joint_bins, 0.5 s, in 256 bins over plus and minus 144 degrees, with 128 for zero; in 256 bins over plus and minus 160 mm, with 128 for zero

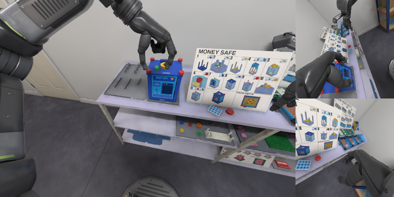R joints 141 62 -109 120 80 -111 107, 427 -349 219, 0 0 -100, 50 -86 0, 47, tips 15 16 124, 24 78 126, 6 78 125, -10 40 66, -21 39 59. L joints 125 37 -81 95 120 -74 -10, 449 55 310, 1 -3 -100, -28 96 -3, 56, tips 15 -11 124, 24 -82 125, 6 -82 125, -10 -40 66, -21 -39 59. Torso joints 187. Base. Head 12 38. Camera 148 17 471, 67 16 -73, 20 -98 -3

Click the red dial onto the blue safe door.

128 128 128 129 128 128 128 125 128 128 128 128 128 128 128 128 128 128 128 128 128 128 128 128 128 128 129 128 128 128 149 128 128 128 128 128 128 128 128 128 128 128 128 128 128 128 128 129 128 128 128 128
